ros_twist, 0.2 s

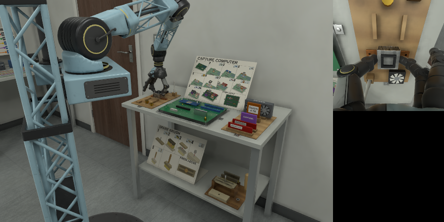R 565 606 44, -1 2 -100, -45 89 3, 50, tips 0 -38 176, 30 106 170, 0 35 178, -30 106 171. Base. Camera -48 -911 570, 37 85 -38, 91 -41 -2

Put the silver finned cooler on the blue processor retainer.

twist: {linear: {x: 0.018, y: -0.031, z: 0.072}, angular: {x: 0.00, y: 0.00, z: 0.00}}
gripper: {position: 0.035}
thumb: {thumb_x: 0.000, thumb_y: 0.000, thumb_z: 0.000}
index: {index_x: 0.000, index_y: -0.025, index_z: 0.014}
middle: {middle_x: 0.000, middle_y: 0.000, middle_z: 0.000}
ring: {ring_x: 0.000, ring_y: -0.014, ring_z: 0.005}
cmd_vel: {linear: {x: 0.000, y: 0.000}, angular: {z: 0.00}}
